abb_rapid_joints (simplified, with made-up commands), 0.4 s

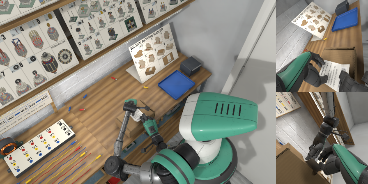R joints 11 10 -63 106 -92 -80 73, 436 -7 112, 83 -36 -42, 45 0 89, 2, tips 12 41 122, 23 57 124, 5 59 124, -10 43 56, -22 42 50. L joints 62 28 -62 98 52 -65 13, 527 -13 91, 1 -1 -100, -69 72 -2, 35, tips 15 -22 124, 24 -73 125, 6 -71 125, -10 -40 66, -21 -39 60. Torso joints 236. Base. Camera -110 576 1410, 44 -43 -79, -69 -73 1
T_ROB_R: MoveAbsJ [11.3,10.2,-63.4,106.4,-92.2,-80.5,73.4], v10, fine, tool0;
T_ROB_R: g_MoveTo 1.8;
T_ROB_R: Set_thumb [12.3,40.9,121.9];
T_ROB_R: Set_index [22.6,56.7,123.8];
T_ROB_R: Set_middle [5.0,58.6,124.3];
T_ROB_R: Set_ring [-10.2,42.7,55.9];
T_ROB_R: Set_little [-22.0,41.8,50.5];
T_ROB_L: MoveAbsJ [62.0,28.5,-61.6,98.3,51.9,-65.4,13.2], v10, fine, tool0;
T_ROB_L: g_MoveTo 35.2;
T_ROB_L: Set_thumb [14.5,-21.6,124.4];
T_ROB_L: Set_index [24.1,-72.9,125.3];
T_ROB_L: Set_middle [6.2,-70.8,125.1];
T_ROB_L: Set_ring [-10.1,-40.5,66.0];
T_ROB_L: Set_little [-21.3,-39.3,59.9];
Set_torso [236.0];
Set_base [0.0,0.0,0.0];

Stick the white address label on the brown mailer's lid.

T_ROB_R: MoveAbsJ [11.4,10.1,-63.3,106.2,-91.9,-80.4,73.3], v10, fine, tool0;
T_ROB_R: g_MoveTo 12.0;
T_ROB_R: Set_thumb [14.4,33.6,124.0];
T_ROB_R: Set_index [23.1,59.2,124.8];
T_ROB_R: Set_middle [5.5,60.1,125.3];
T_ROB_R: Set_ring [-10.1,40.6,64.0];
T_ROB_R: Set_little [-21.6,39.6,55.1];
T_ROB_L: MoveAbsJ [61.9,28.3,-62.0,97.3,52.1,-65.4,12.7], v20, fine, tool0;
T_ROB_L: g_MoveTo 38.4;
T_ROB_L: Set_thumb [14.3,-22.5,124.5];
T_ROB_L: Set_index [24.3,-74.0,126.0];
T_ROB_L: Set_middle [6.4,-76.2,127.1];
T_ROB_L: Set_little [-21.1,-39.3,60.0];
Set_base [-0.1,0.0,0.0];
